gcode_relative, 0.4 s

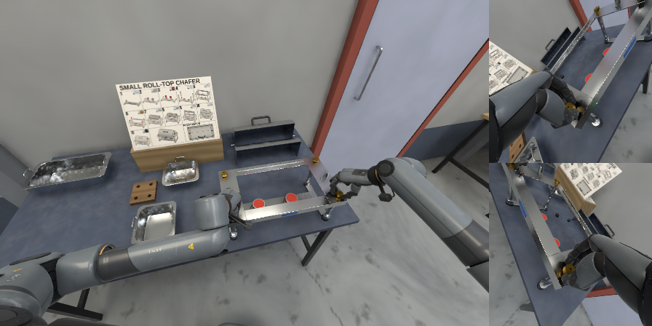R 590 -297 190, 1 1 -100, 59 80 1, 22, tips 16 29 124, 25 68 125, 6 67 125, -13 40 67. L 457 85 191, 1 1 -100, -99 12 -1, 13, tips 18 -34 122, 25 -60 123, 6 -68 124, -13 -41 63. Base. Camera 130 9 779, 70 8 -71, 12 -99 0

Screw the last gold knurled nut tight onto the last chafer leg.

T1 G91 G1 X-0.5 Y-0.2 Z-0.9 A-0.2 B0.4 C-13.1 S1.6
T1 M100 (thumb) 2.5 21.4 -7.6
T1 M100 (index) -1.1 -13.0 -3.0
T1 M100 (middle) 0.0 -12.0 -3.9
T1 M100 (ring) 0.1 0.0 -3.2
T2 G91 G1 X0.3 Y0.6 Z-0.7 A-0.3 B0.3 C-13.1 S0.0
T2 M100 (thumb) 0.2 -1.8 -0.7
T2 M100 (index) -0.2 1.2 -0.5
T2 M100 (middle) 0.0 3.3 -0.9
T2 M100 (ring) 0.0 -0.5 -3.0
